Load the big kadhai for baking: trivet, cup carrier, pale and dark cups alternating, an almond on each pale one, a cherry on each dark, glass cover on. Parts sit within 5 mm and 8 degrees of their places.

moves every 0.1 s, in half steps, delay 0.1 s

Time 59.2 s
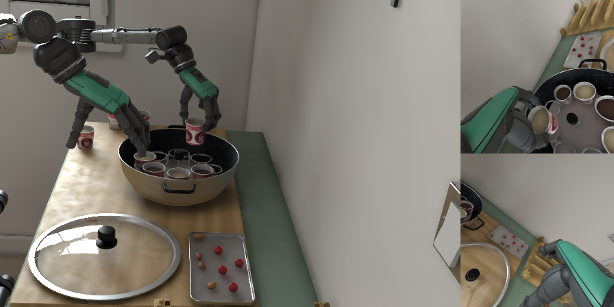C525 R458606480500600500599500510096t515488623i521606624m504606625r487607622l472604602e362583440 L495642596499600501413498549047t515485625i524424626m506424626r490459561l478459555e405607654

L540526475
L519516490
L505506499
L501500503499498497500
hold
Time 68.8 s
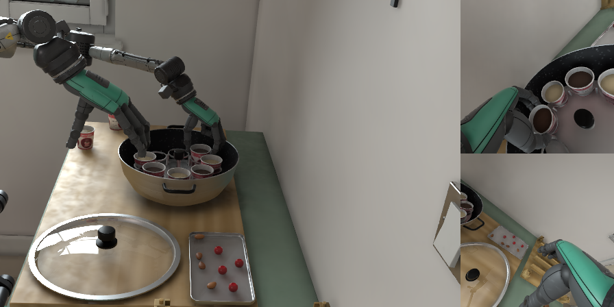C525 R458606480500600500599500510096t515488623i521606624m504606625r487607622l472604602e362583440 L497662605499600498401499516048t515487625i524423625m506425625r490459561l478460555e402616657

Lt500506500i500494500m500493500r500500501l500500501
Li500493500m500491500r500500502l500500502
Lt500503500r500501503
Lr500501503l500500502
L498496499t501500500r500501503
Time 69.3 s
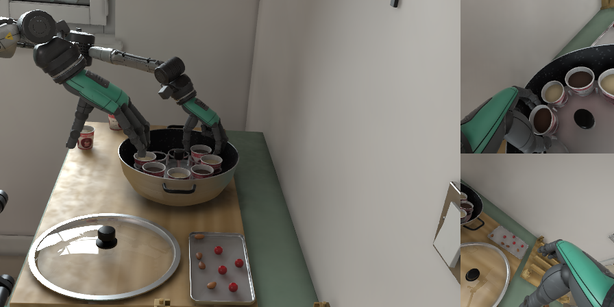C525 R458606480500600500599500510096t515488623i521606624m504606625r487607622l472604602e362583440 L497662605499600498401499516062t514492625i524416625m507415625r490459563l478460557e402616657

L498478499i499499500r500500502
L496458502500502500500i499498500m500499500
L481444510500506500500l501501502e491474523
L460440516500512500500i500499500e479472541
L433450528500518500500l501501501
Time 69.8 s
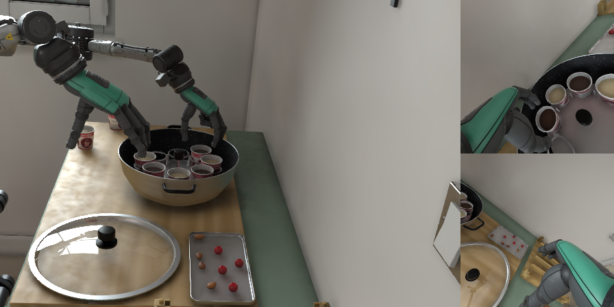C525 R458606480500600500599500510096t515488623i521606624m504606625r487607622l472604602e362583440 L494653606499600498402499519063t515492625i523414625m507414625r490460566l478460559e401613659

L411468539500522500500
L399486543500526500500
L395498541500528500500
L395506541502528501500
L397512542502530501500
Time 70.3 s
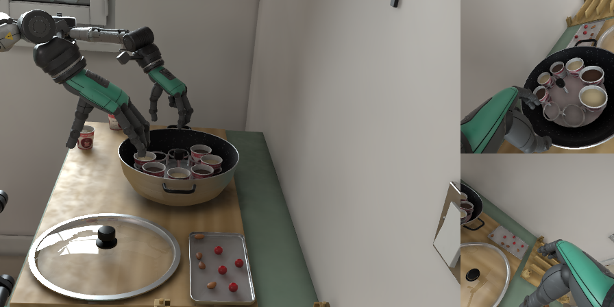C525 R458606480500600500599500510096t515488623i521606624m504606625r487607622l472604602e362583440 L470648616500600498408501540063t515492625i523414625m507414625r490460566l479461560e385611678

L397516542501532503500e406488552
L397516542499532502500e400480546
L397518542500530500500
L397522542500530500500
L398524541501528503500
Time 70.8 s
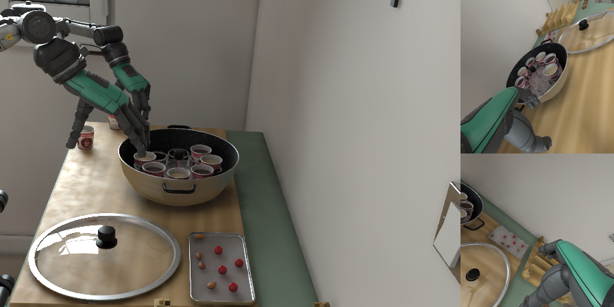C525 R458606480500600500599500510096t515488623i521606624m504606625r487607622l472604602e362583440 L443652627500600499422501563063t515492625i524414625m507414625r490460566l479461560e359608691

L398524541501528503500
L401524540500526500500
L406522538500522500500
L425518530499516502500
L446514522499512502500
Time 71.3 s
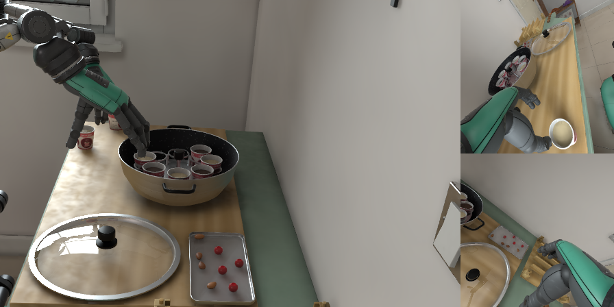C525 R458606480500600500599500510096t515488623i521606624m504606625r487607622l472604602e362583440 L417657637501600500438501579063t515492625i524414625m507414625r490460566l479461560e331598693

L471510514
L490504506
hold
hold
L500514500502500501500
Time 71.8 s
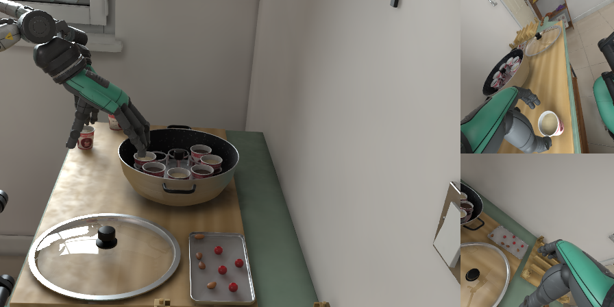C525 R458606480500600500599500510096t515488623i521606624m504606625r487607622l472604602e362583440 L412659640500600499441501581063t515492625i524414625m507414625r490460566l479461560e324595691

L502530501
L502540501
L500544500t500498500i500503500m500503500
L500536500t500493500i500509500m500508500
L500526500t500489500i500512500m500512500
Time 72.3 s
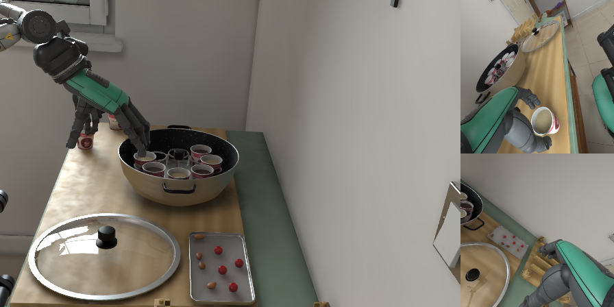C525 R458606480500600500599500510096t515488623i521606624m504606625r487607622l472604602e362583440 L412668640499600500441499581061t515491625i523416625m507416625r490460566l479461560e326596692

L500512500t500489500i500512500m500512500
L498504499t500499500i500508500m500512500
Lt500498500i500500499m500499500l500500499
Lt500496499r500500498l500500498
L500498500r500500497l500500497
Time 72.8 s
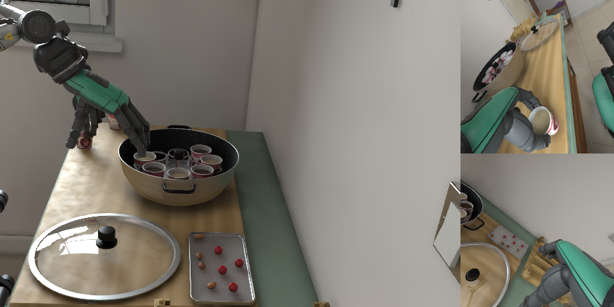C525 R458606480500600500599500510096t515488623i521606624m504606625r487607622l472604602e362583440 L412670640500600500441499581048t515488625i524425625m507425626r490460566l479461559e327597692

L503486499t500494499i500502500m500502499r500500497
L509472496i499504500r500500497l500499498
L522450490500502500500r500499498
L537434484500506500500t501496500l500499499
L555426476500508500500i500503500
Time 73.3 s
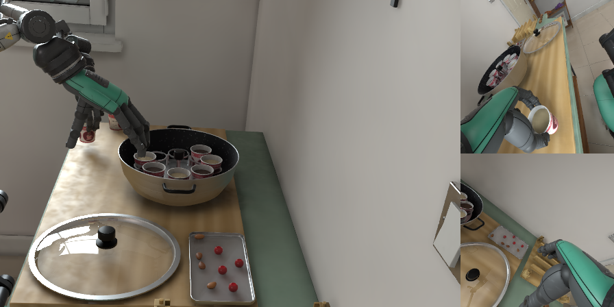C525 R458606480500600500599500510096t515488623i521606624m504606625r487607622l472604602e362583440 L415663638500600500442500582047t515485624i523424625m507424625r490459561l478460556e328597692

L571428469500510500500
L584434463500514500500
L590442460500514500500e616532491
L594452457501514498500e621522478
L597462456501516498500
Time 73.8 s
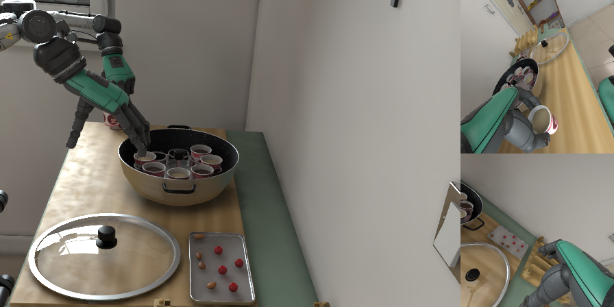C525 R458606480500600500599500510096t515488623i521606624m504606625r487607622l472604602e362583440 L436645629499600500452499588047t516485624i524424625m507424625r490459561l478460555e352605693

L598472455500516500500
L599478456500514500500
L602486455501514498500
L602496455499514497500
L597510456499514497500e584498426
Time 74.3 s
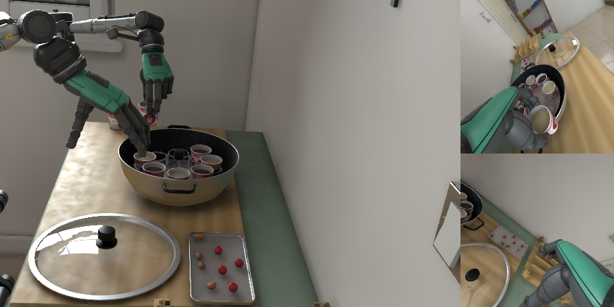C525 R458606480500600500599500510096t515488623i521606624m504606625r487607622l472604602e362583440 L463640617499600501465499594047t516485624i524424625m507424625r490459561l478460555e383609679

L590522460501512498500e572496424
L568532470501508498500
L545536482499504497500
L522524494500502496500
L505508499
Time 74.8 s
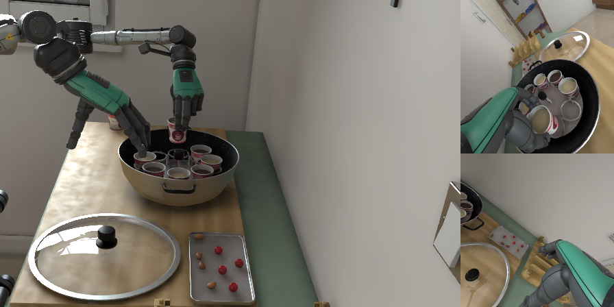C525 R458606480500600500599500510096t515488623i521606624m504606625r487607622l472604602e362583440 L481647609499600501473499596047t516485624i524424625m507424625r490459561l478460555e401610661

hold
hold
L502512501
L502528501499500502500
L502540501
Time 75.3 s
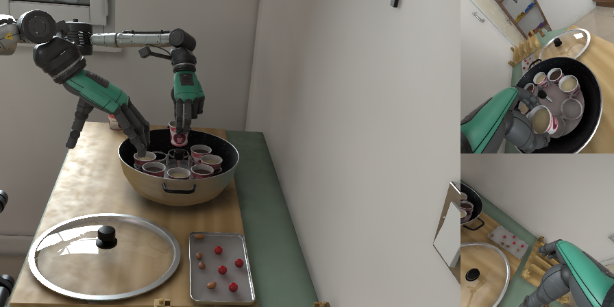C525 R458606480500600500599500510096t515488623i521606624m504606625r487607622l472604602e362583440 L482649609500600501473499596047t516485624i524424625m507424625r490459561l478460555e401611661

L500546500
L500542500
L497538501t500496500i500502500
L500528500500500500500t500499500i500501500m500501500
L500520500t500501500i500499500m500499500
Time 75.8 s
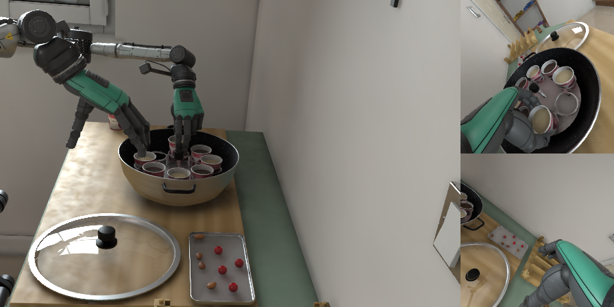C525 R458606480500600500599500510096t515488623i521606624m504606625r487607622l472604602e362583440 L482660609499600501473499596047t515486625i524424625m507424625r490459561l478460555e400616660

L500510500t500501500m500498500
Lt500502500i500498500m500498500
Lt500503500i500497500m500497500
Lt500505500i500493500m500493500r500500501l500500501
Lm500493500r500500502l500500502
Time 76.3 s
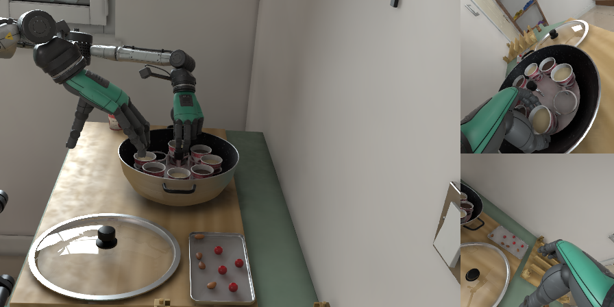C525 R458606480500600500599500510096t515488623i521606624m504606625r487607622l472604602e362583440 L482662609499600501473499596053t515489625i524420625m507421625r490459561l478460555e400617660

L500500500
L500496500r500500502l500500502
L496480502r500500502
L493458508500498500500t500501500i500498500m500499500e497478512
L485434519500494500500r500500502l501501501e487468527
